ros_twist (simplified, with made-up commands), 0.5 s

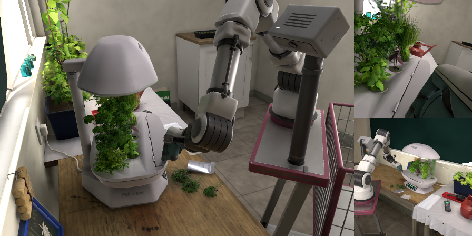R 585 389 156, 44 -1 -90, 51 -82 26, 0, tips 21 45 80, 17 48 125, 6 43 74, -10 40 66. Camera 273 991 588, 37 -83 -42, -92 -40 -3

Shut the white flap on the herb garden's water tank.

twist: {linear: {x: -0.004, y: -0.002, z: -0.011}, angular: {x: -0.01, y: 0.02, z: 0.00}}
gripper: {position: 0.000}
thumb: {thumb_x: 0.000, thumb_y: 0.000, thumb_z: 0.000}
index: {index_x: 0.000, index_y: 0.000, index_z: 0.000}
middle: {middle_x: 0.000, middle_y: 0.000, middle_z: 0.000}
ring: {ring_x: 0.000, ring_y: 0.000, ring_z: 0.000}
